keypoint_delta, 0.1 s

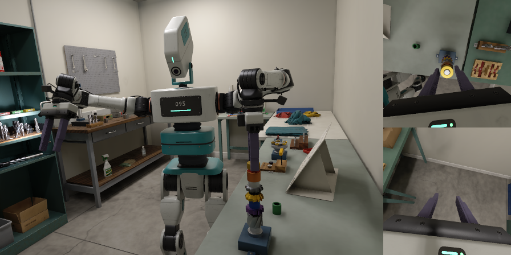R -524 205 872, -16 88 -44, -94 0 35, 56. L 175 269 746, 0 100 0, -14 0 -99, 49. Base. Camera 1325, -1 19 98, 100 7 0

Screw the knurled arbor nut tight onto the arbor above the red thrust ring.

R500500500 L500500500505500540494500461 B500500500
